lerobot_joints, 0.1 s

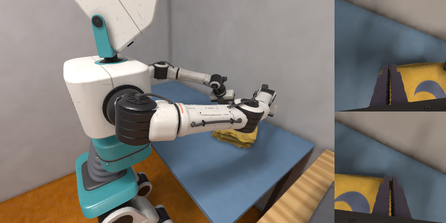R joints 78 16 -84 37 -91 44 -6, 774 -144 73, 55 30 -78, 41 -91 -7, 5. L joints 83 -2 -97 45 -116 58 86, 713 -2 72, 55 -3 -84, 39 -87 29, 4. Torso joints 331. Base. Camera -34 -520 555, 44 75 -50, 85 -52 -4
{"right_j1.pos": 78.3, "right_j2.pos": 16.2, "right_j3.pos": -84.1, "right_j4.pos": 36.7, "right_j5.pos": -91.2, "right_j6.pos": 44.4, "right_j7.pos": -6.0, "right_grip.pos": 4, "left_j1.pos": 83.4, "left_j2.pos": -2.0, "left_j3.pos": -97.0, "left_j4.pos": 44.8, "left_j5.pos": -116.3, "left_j6.pos": 58.2, "left_j7.pos": 85.6, "left_grip.pos": 3, "t1.pos": 330.8, "forward.pos": 0.0, "left.pos": 0.0, "turn_left.pos": 0.0}

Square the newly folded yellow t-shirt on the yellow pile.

{"right_j1.pos": 77.9, "right_j2.pos": 16.2, "right_j3.pos": -83.4, "right_j4.pos": 36.3, "right_j5.pos": -90.7, "right_j6.pos": 43.6, "right_j7.pos": -7.5, "right_grip.pos": 2, "left_j1.pos": 83.2, "left_j2.pos": -1.3, "left_j3.pos": -97.1, "left_j4.pos": 45.6, "left_j5.pos": -117.0, "left_j6.pos": 57.3, "left_j7.pos": 86.9, "left_grip.pos": 2, "t1.pos": 330.8, "forward.pos": 0.1, "left.pos": 0.0, "turn_left.pos": 0.0}
